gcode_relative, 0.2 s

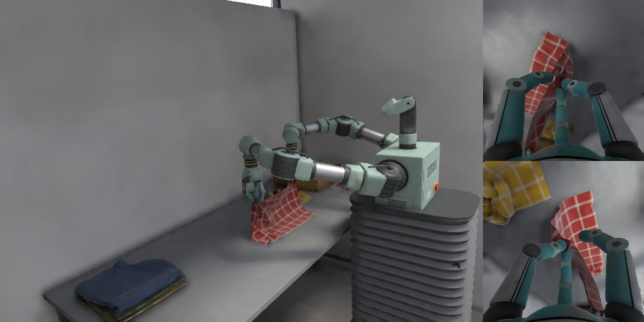R 565 6 967, 0 0 -100, -63 78 0, 18, tips 0 -4 144, 31 18 146, -7 10 145. L 557 341 966, 0 0 -100, 59 81 0, 12, tips 0 5 144, 23 -13 146, -6 -8 144. Base. Camera -368 1459 1492, 64 -73 -24, -76 -64 -8

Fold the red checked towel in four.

T1 G91 G1 X11.2 Y0.4 Z-13.8 A0.0 B0.0 C0.0 S3.2
T2 G91 G1 X11.4 Y0.1 Z-13.6 A0.0 B0.0 C0.0 S0.0
